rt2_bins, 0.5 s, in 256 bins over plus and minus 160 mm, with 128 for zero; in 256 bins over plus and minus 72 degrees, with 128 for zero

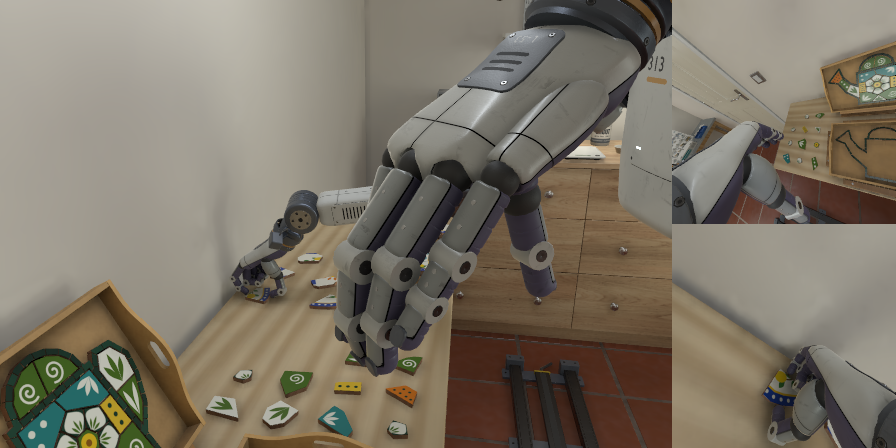R 664 -480 802, -1 0 -100, 94 -33 -1, 32, tips 16 15 108, 15 80 109, 6 44 74, -10 40 66, -21 39 59. L 459 337 1203, 0 0 -100, -92 -39 0, 96, tips 15 12 123, 21 -106 124, 4 -106 125, -13 -107 122, -28 -104 102. Base. Camera 530 596 1338, -3 -94 -33, -100 4 -3

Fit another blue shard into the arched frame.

0 128 128 127 128 128 128 228 130 137 126 130 118 127 128 128 128 128 128 128 128 128 128 128 128 128 128 128 128 0 128 128 128 128 128 128 128 128 128 128 128 128 128 128 128 128 128 128
